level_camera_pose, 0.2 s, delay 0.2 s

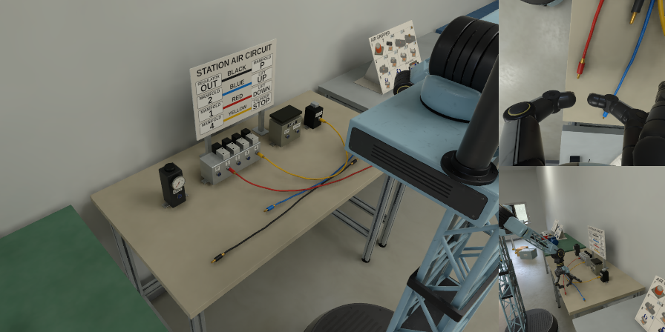R 589 927 1309, 9 99 15, -75 -3 66, 17, tips 0 -22 158, 30 125 157, 0 19 160, -30 125 157. Base. Camera 1008, 0 63 78, 100 0 0
R647732577509599515425497566017t500500500i500500500m500500500r500500500 B500500500

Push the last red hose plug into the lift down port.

R643746573510599514427498568017r500501500
